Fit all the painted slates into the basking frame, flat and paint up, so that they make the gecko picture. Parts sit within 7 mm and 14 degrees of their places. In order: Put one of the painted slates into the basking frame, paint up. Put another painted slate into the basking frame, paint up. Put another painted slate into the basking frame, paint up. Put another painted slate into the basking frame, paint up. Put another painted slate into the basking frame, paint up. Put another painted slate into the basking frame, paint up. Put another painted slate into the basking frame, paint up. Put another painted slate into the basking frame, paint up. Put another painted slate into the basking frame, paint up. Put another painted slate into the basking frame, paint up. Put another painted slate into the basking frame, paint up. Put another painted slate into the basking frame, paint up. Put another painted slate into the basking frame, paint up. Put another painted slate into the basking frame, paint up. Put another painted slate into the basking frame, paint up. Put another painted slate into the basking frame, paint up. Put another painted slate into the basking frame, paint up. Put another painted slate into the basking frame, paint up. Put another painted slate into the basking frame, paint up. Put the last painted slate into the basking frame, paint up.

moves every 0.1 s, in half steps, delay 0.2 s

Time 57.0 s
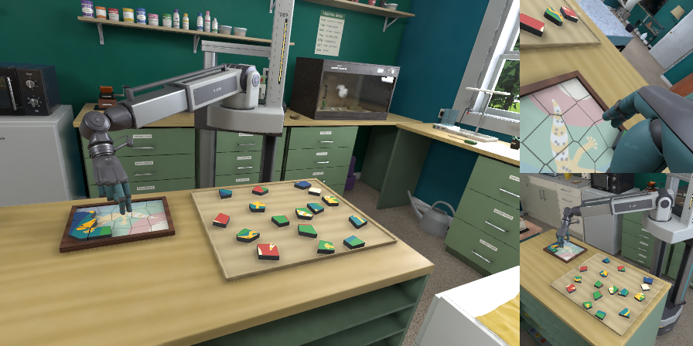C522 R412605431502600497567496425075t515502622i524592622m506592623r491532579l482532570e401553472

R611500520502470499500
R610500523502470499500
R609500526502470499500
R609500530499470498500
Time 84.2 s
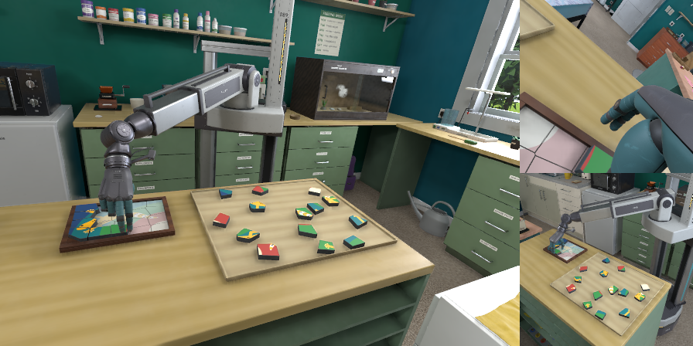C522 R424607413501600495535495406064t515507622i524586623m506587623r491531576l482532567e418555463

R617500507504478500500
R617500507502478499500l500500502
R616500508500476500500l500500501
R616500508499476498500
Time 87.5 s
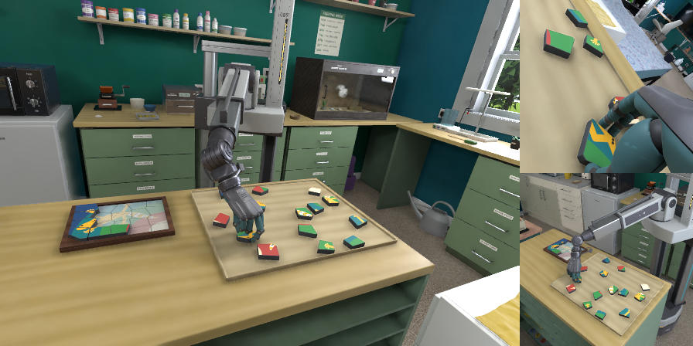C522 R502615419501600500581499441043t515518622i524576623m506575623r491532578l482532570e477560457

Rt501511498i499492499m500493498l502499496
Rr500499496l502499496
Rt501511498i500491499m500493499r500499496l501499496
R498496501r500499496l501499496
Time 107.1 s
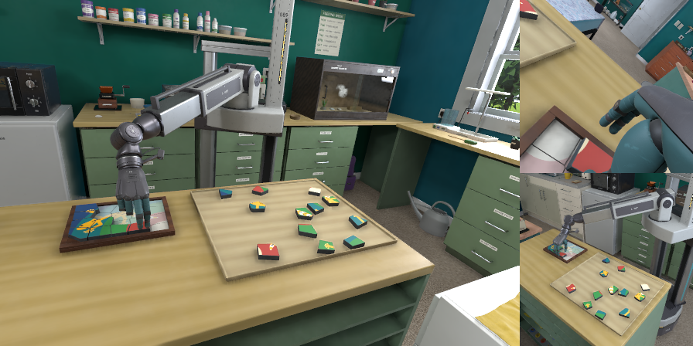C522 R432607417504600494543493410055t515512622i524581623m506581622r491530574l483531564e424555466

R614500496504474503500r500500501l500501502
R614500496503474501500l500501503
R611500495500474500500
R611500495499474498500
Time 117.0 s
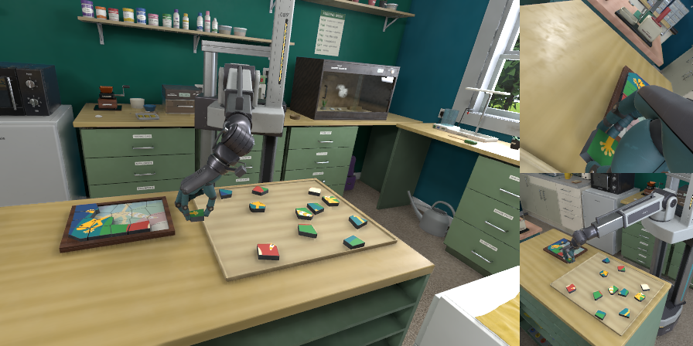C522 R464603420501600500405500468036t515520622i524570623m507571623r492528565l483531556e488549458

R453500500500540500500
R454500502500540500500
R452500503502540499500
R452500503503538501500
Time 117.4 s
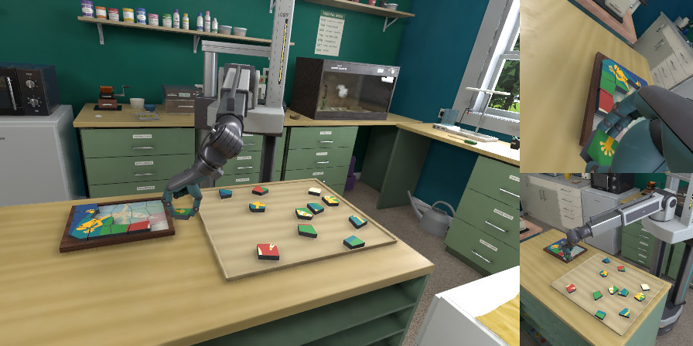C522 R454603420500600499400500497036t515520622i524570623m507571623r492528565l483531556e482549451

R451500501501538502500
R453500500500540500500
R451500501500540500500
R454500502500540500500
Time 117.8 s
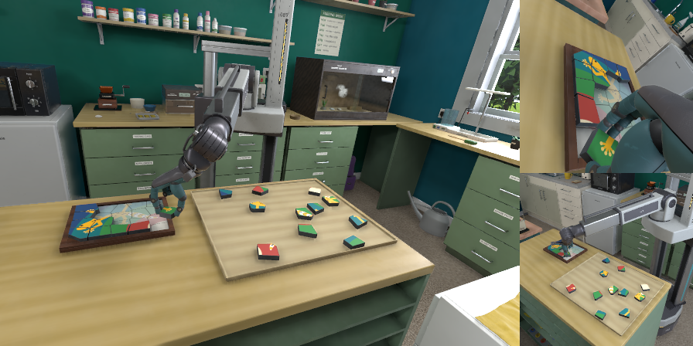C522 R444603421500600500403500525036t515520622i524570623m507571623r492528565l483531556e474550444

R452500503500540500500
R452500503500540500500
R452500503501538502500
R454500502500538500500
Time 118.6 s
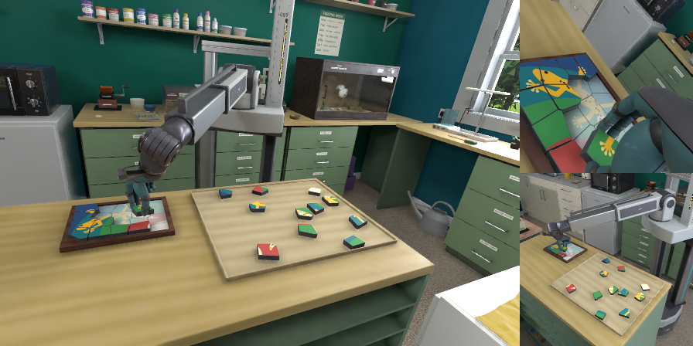C522 R425603423502600498432503574036t515520622i524570623m507571623r492528565l483531556e452550431

R460500506483532489500
R462504505481532490500
R464510505482530492500
R473516505486522491500
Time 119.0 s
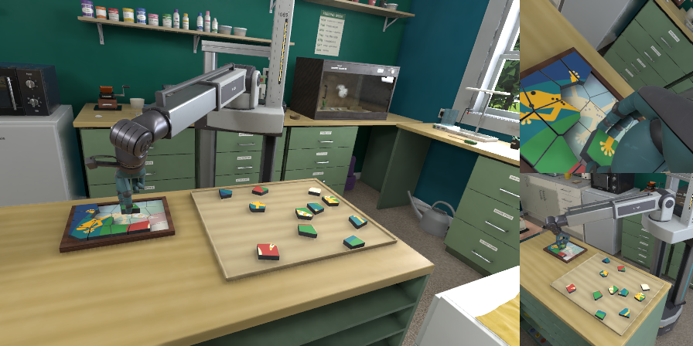C522 R417603423508598485453517586036t515520622i524570623m507571623r492528565l483531556e437547432

R486520503491510496500
R494518501495504498500
hold
hold
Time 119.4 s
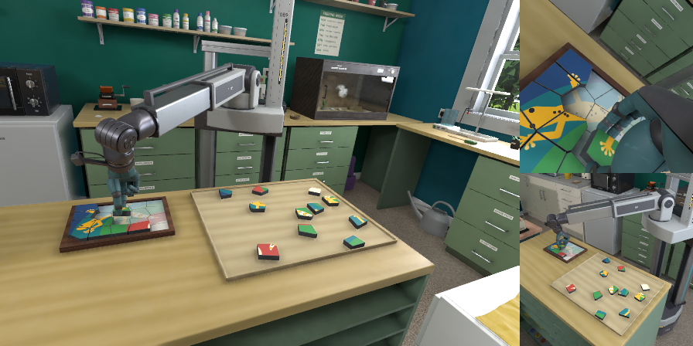C522 R412607424510596475465527590036t515520622i524570623m507571623r492528565l483531556e428548436

hold
hold
R502500499
Rt502512498m499492498r500501498
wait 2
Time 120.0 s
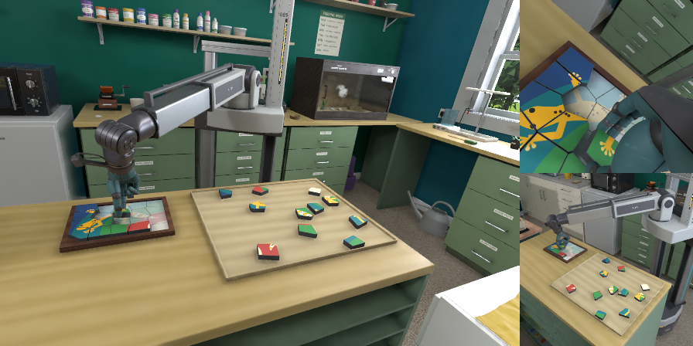C522 R412607424510596474466528590036t515520622i524570623m507571623r492528565l483531556e428549437

R498500501502500499500
R496502505504500498500
R495502507505498497500
R497504506505498497500
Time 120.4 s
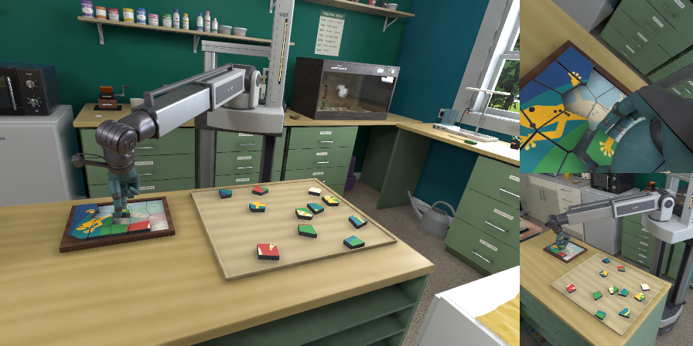C522 R412607424510596474466528590036t516519622i524570623m506571623r492529564l483531556e428549437

R497508504t499513497m500494498
R498512501
R500512500
R500512500
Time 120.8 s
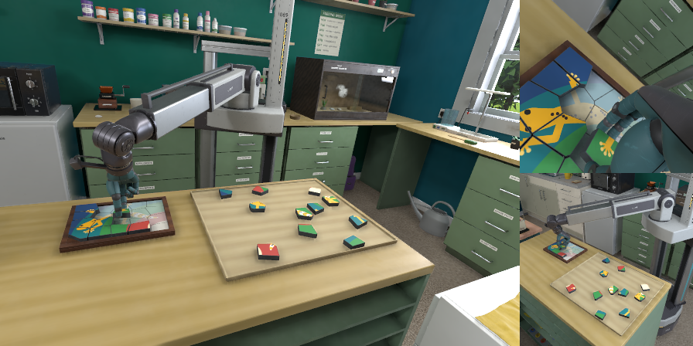C522 R411608425512597477466525590036t516520622i524570623m506571623r492529564l483531556e427550436

R499512498
R499512498
R501510497
R499506494
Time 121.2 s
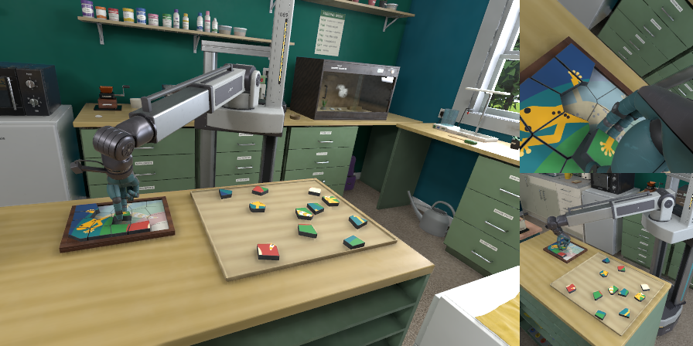C522 R411611425512597477466525590036t515520622i524570623m506571623r492529564l483531556e427552436

R499504489
hold
hold
hold
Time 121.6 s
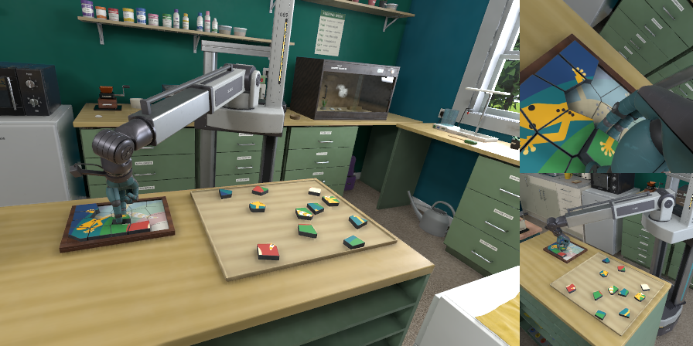C522 R411613424512597477466525590036t515520622i524570623m506571623r492529564l483531556e426554435

R497500499t501509498i500496499m500494498
R497500499500502500500t500503500i500499500m500498500r500500499
Rt500499500i500501500m500501500r500500501l501500500
R500500500r499500500l499500500
Ri500501500m500501500r500500499l499500500
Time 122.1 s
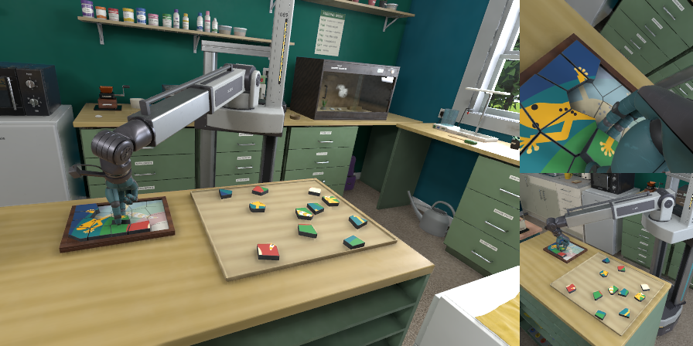C522 R411613424512597477466525591037t515519622i524570623m506571623r492529564l483531556e426554435

Rt500499500i500501500m500501500r500500499l500500501
R500498500t500497500i500504500m500503500r500500501
R500494500t500494500i500508500m500508500r500501507l501500507
R504476503504498503500t500492500i500511500m500511500r500501506l500500505
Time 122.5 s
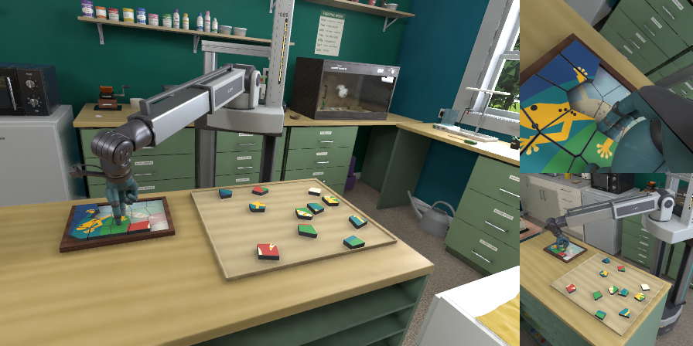C522 R411613424512597477466525591039t515518622i524571623m506573623r492529564l482531556e426554435

R514462509507496505500t500492500i500511500m500510500l500501507
R544466527513492507500t500496500r499501503l500499506
R572478545518488508500r499501503l500500506
R589490557522484511500r499501503l500500505
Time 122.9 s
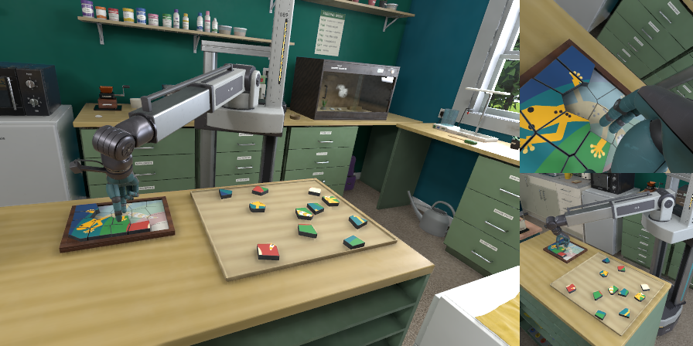C522 R412609425510597480465523591058t515510622i524583623m506584623r492530571l483531562e428551435

R594496561521484514500r500501503l500501502
R598500563518482513500r500501502l500501502
R597500566514482509500r500500502l500501502
R597500566506484503500l500501502
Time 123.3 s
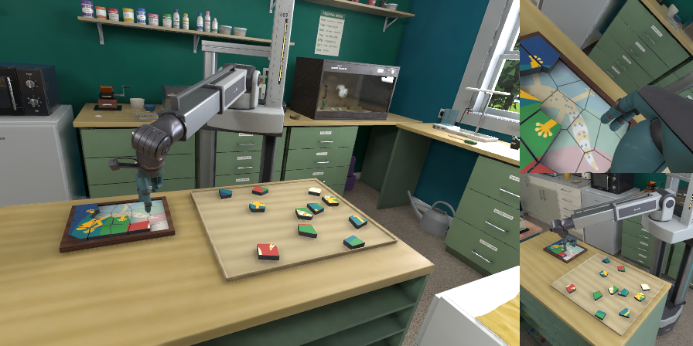C522 R429606436504600494454507589063t515509622i524586623m506586623r491531576l482531568e448550440

R594500565503484501500l500501502
R594500565502484499500
R594500565501482497500
R594502565501482497500
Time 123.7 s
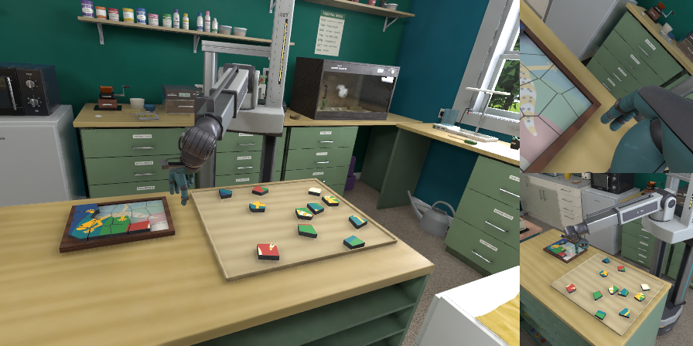C522 R449606450499600499443500582063t515509622i524586623m506586623r491531578l482532570e470552454

R594502565502484499500
R594500565502484499500
R596500564501484497500
R593500564501484497500
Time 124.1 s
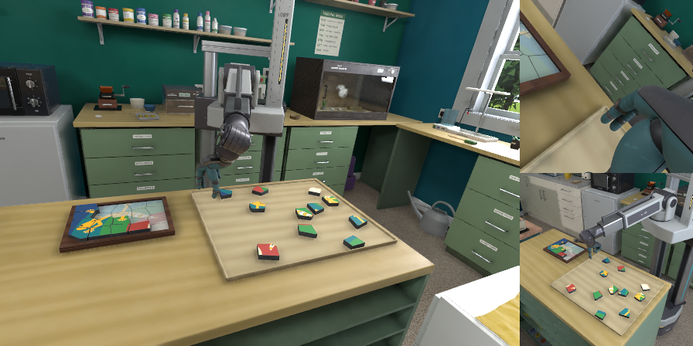C522 R469606464499600500433500575063t515509622i524586623m506586623r491531578l481532570e489551470

R593500564501484497500
R589500561502484499500
R583500558502484499500
R572500550501486497500
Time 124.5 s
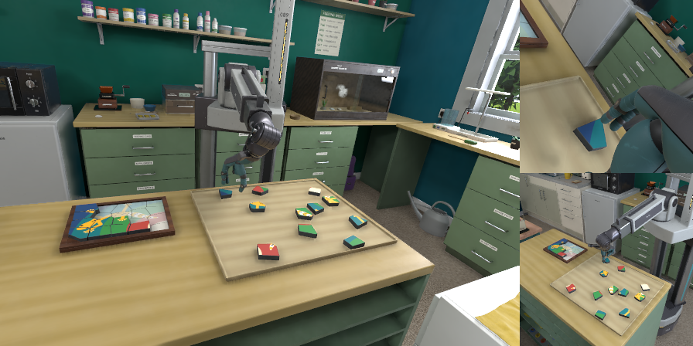C522 R489606477499600499425500566063t515509622i524586623m506586623r491531578l481532570e506551486

R563502541501490497500
R551508532501492497500
R540514524501494497500
R524520515501496497500
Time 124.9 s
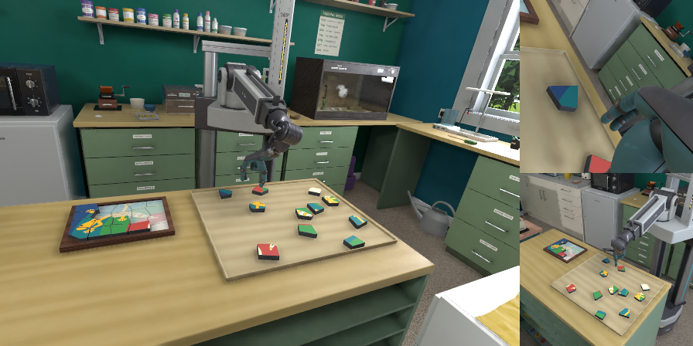C522 R505606489499600499419500558063t515509622i524586623m506586623r491531578l481532570e520551498

R510520506
R500514500
hold
R499500498500500500500
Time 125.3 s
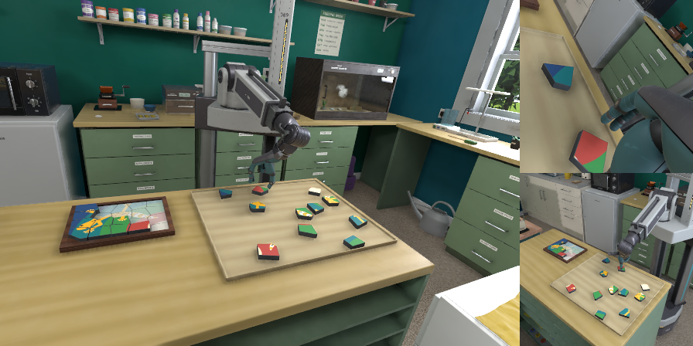C522 R511610493500600500417500555063t515509622i524586623m506586623r491531578l481532570e525553502

hold
R497502499t500502500i500496500m500498500
R496516502t500505500i500493500m500495500
R497530504t500508500i500493500m500491500
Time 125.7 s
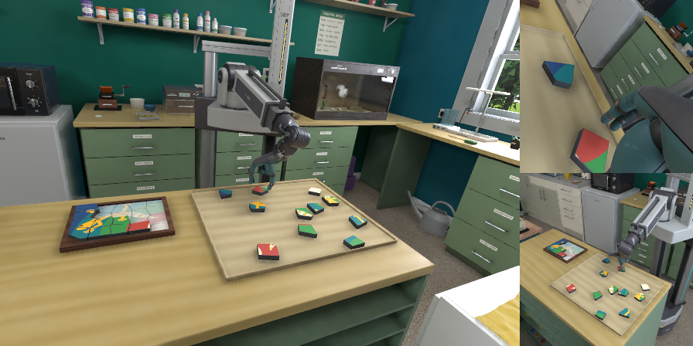C522 R512610493500600500417500555063t515509622i524586623m506586623r491531578l481532570e525554502

R498530501t500510500i500494500m500490500
R497520499t500508500i500494500m500494500
R497510499t500506500m500498500
Rt500497499i499499500m500497499l501500500
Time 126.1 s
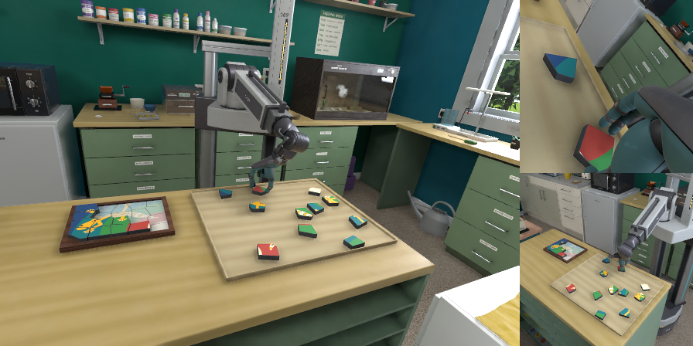C522 R511615493500600500417500555047t515516622i524578623m506578623r491531578l481532570e525558502

Rt500502499i499499500m500494498r500499497l501499498
Rt500507498i499496500m500493498r500499496l502499496
Rt500509499r500499496
Rt500511498i500495499m500492499r500499496l502500496
Rt500511498i500494499m500491499r500499496l502500496
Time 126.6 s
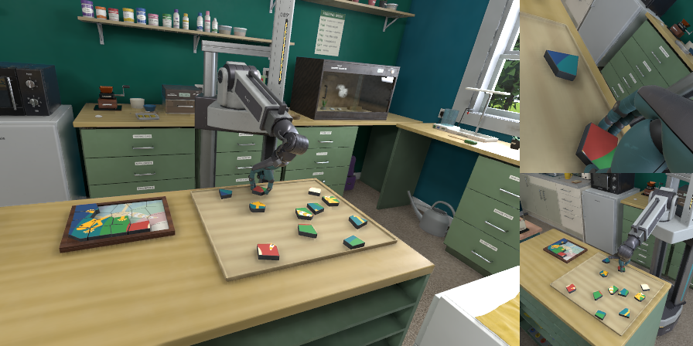C522 R511616493500600500417500555043t515517622i523574623m506575623r491531576l482531568e525559502

R499498498t500512498r500499496l501499496
R500478496r500499496l501499496
R497454490500498500500r500499496l500499496
R480440475500488500500r500499496
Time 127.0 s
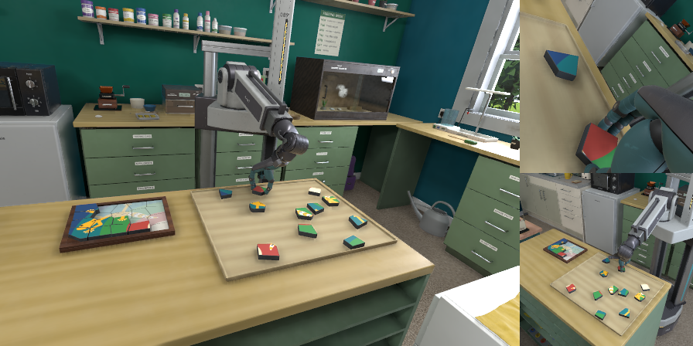C522 R511616493500600500417500555042t515517622i524572623m507575623r492529572l484531563e525558502

R462442459500474500500r500499496l500500498
R448462449500466500500r500500496
R444482446500462500500
R441496445500460500500t501512498r500500497l500501499
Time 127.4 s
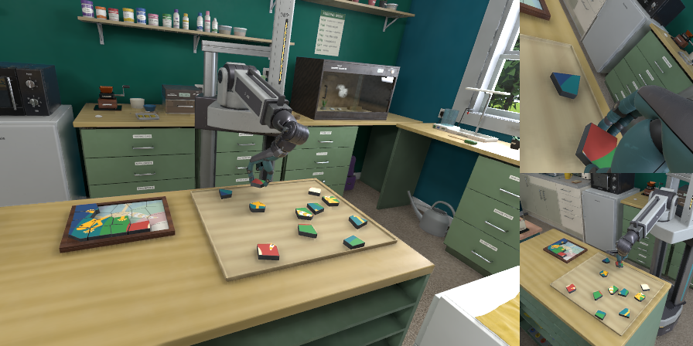C522 R508605489500600500412501548042t515517622i524572623m507575623r492528568l483530558e523550501

R441500445501460502500
R442500447499460503500
R442500447498458501500
R443502449498458501500r500501498
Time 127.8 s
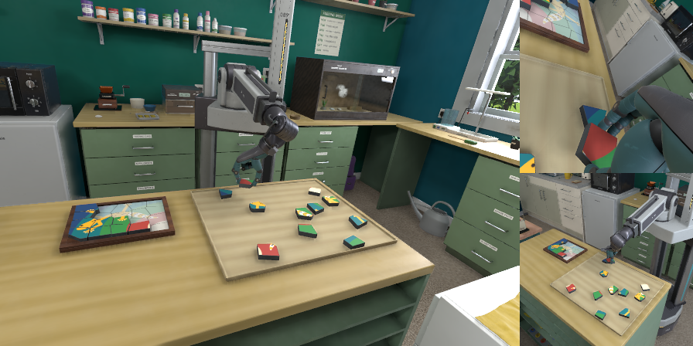C522 R496603478501600501402501522042t516517622i524572623m507574623r492528565l483531556e515548498

R443502449498460501500
R444502451498460501500
R445500452500460500500
R443500453500458500500
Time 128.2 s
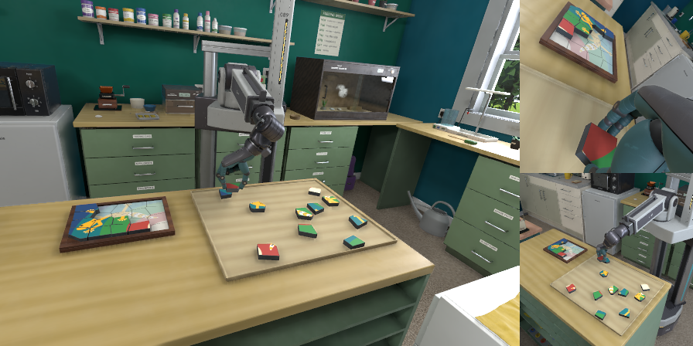C522 R485603467500600500400500493042t516517622i524572623m507574623r492529564l483531556e505548497

R446502454497458499500
R447502456497460499500
R448502458498460501500
R448500458498460501500
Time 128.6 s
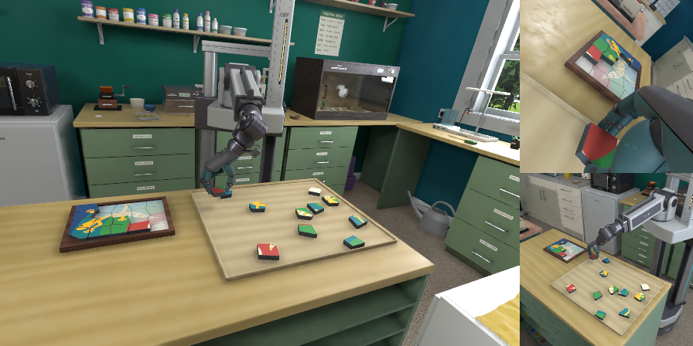C522 R474603458500600501407501464042t516517622i524572623m507574623r492529564l483531556e494548495

R449502459498460501500
R448502462499460498500
R449502464499460498500
R450500466498460501500
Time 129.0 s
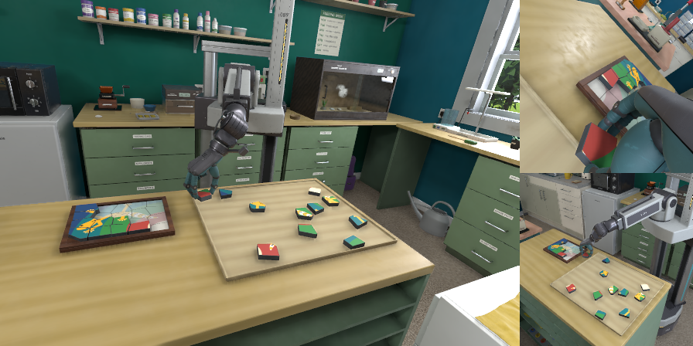C522 R463603450500600501420500439042t516517622i524572623m507574623r492529564l483531556e482548494

R451500467498460501500
R452500469500460500500
R451500472500460500500
R452500474499460498500
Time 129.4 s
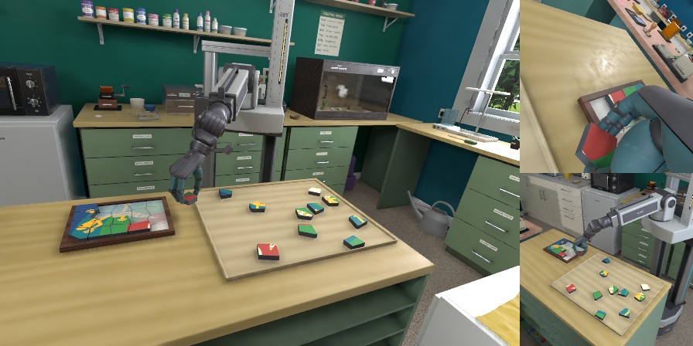C522 R453603443500600500441500419042t516517622i524572623m507574623r492529564l483531556e469548492

R453500475499460498500
R454500477498460501500
R454500482498460501500
R454500482497460499500
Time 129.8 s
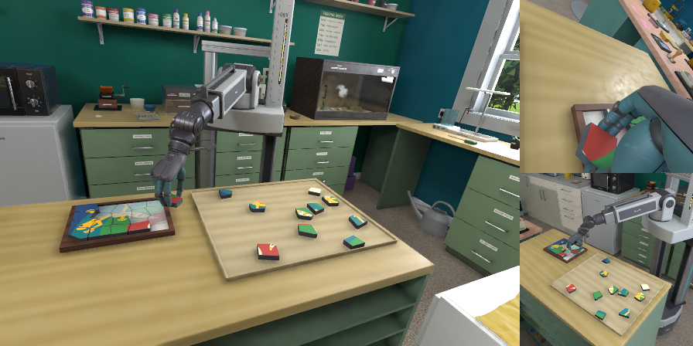C522 R443603437501600501467501406042t516517622i524572623m507574623r492529564l483531556e454548488

R454500482496460500500
R458502481489464501500
R461502482482466501500
R464500483478466498500
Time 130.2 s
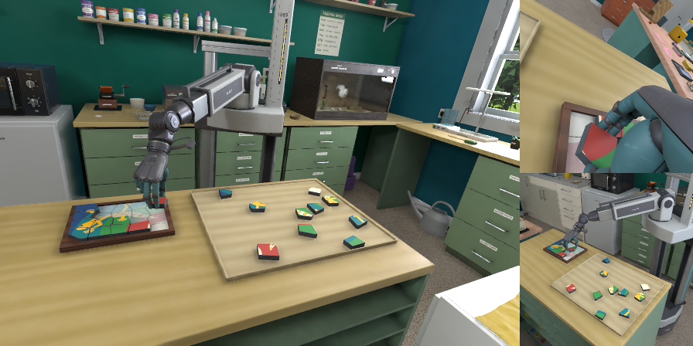C522 R433603434500600499495499400042t516517622i524572623m507574623r492529564l483531556e440549485

R466500484478466496500
R471508488479468495500
R475516491481472494500t499512498i500496500l501500501
R484520495486482496500
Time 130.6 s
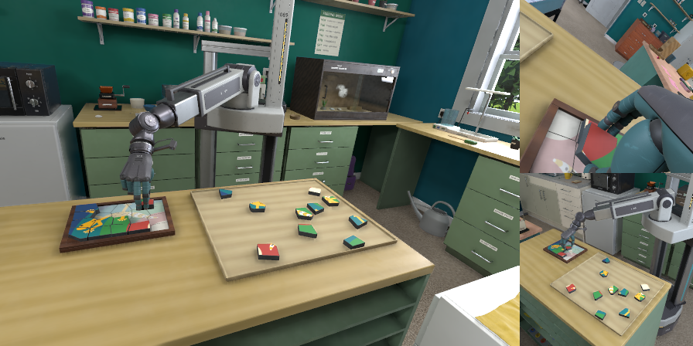C522 R426603430503599485519485403042t516517622i524572623m507574623r492529564l483531556e427553485

R495520498
R500514500497498499500
R500506500
hold
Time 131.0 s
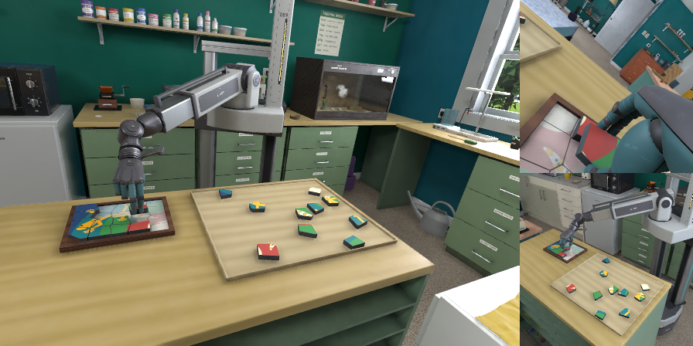C522 R423607428508597476531475408042t515517622i524572623m507574623r492529564l483531556e419559486

hold
R501502497
R501506497
R499510498
R500512500
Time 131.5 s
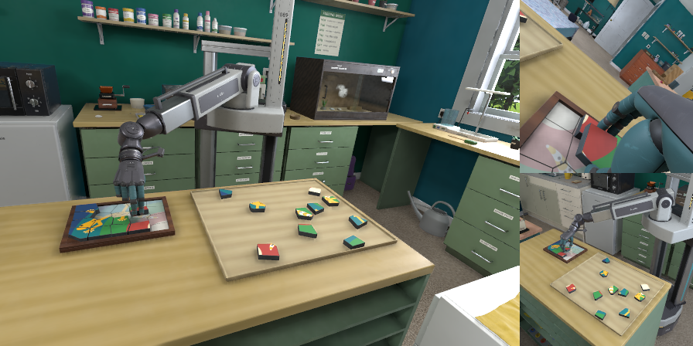C522 R423607428508597476532474409042t515517622i524572623m507574623r492529564l483531556e419560486

R500514500500498500500t501512498
R502512499
R499512498
R501512497
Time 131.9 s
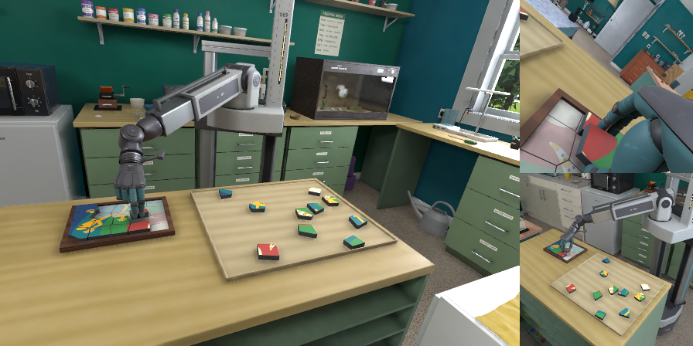C522 R423610428508597476532474409042t515517622i524572623m507574623r492529564l483531556e418562486

R499508494
R499504489
R499502489
hold
